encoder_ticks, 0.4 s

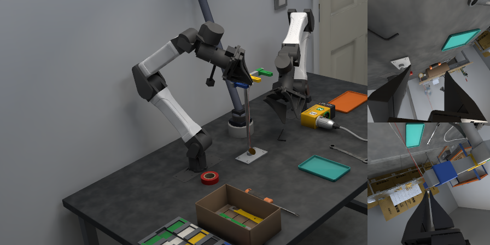R joints 16 -42 98 63 72 8, 234 -190 335, 71 52 -47, -45 85 27, 5. L joints 65 -26 141 17 93 -39, 224 35 108, 36 -66 -66, 87 -1 49, 75. Camera 1436 -1501 1056, -69 58 -43, 68 73 -11
2227,1573,3165,2765,2867,2137,5,2783,1748,3649,2245,3101,1610,75

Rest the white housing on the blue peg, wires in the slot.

2227,1565,3168,2764,2872,2140,2,2783,1748,3649,2245,3101,1610,75
